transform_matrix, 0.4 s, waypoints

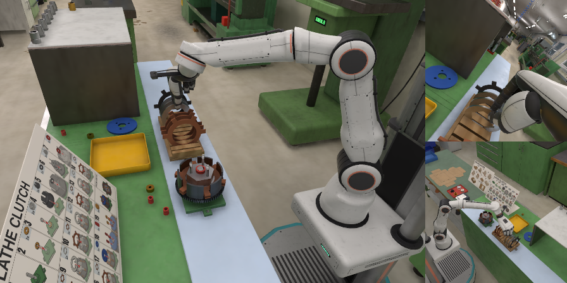R 523 -458 963, -1 -15 -99, 1 -99 15, 0, tips 22 56 176, 24 75 178, 9 62 102, -14 58 91, -30 56 82. Base. Camera 710 506 1498, -27 -77 -59, -95 30 4
matrix: 1.000 0.008 -0.014 0.523 0.006 -0.989 -0.146 -0.458 -0.015 0.146 -0.989 0.963; gripper: 0.000; thumb: 0.022 0.056 0.176; index: 0.024 0.075 0.178; middle: 0.009 0.062 0.102; ring: -0.014 0.058 0.091; little: -0.030 0.056 0.082
base: 0.000 0.000 0.000

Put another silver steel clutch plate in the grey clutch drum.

matrix: 1.000 0.007 -0.001 0.524 0.007 -0.989 -0.145 -0.458 -0.002 0.145 -0.989 0.979; thumb: 0.026 0.088 0.161; index: 0.030 0.040 0.161; middle: 0.009 0.062 0.095; ring: -0.015 0.058 0.084; little: -0.030 0.058 0.076
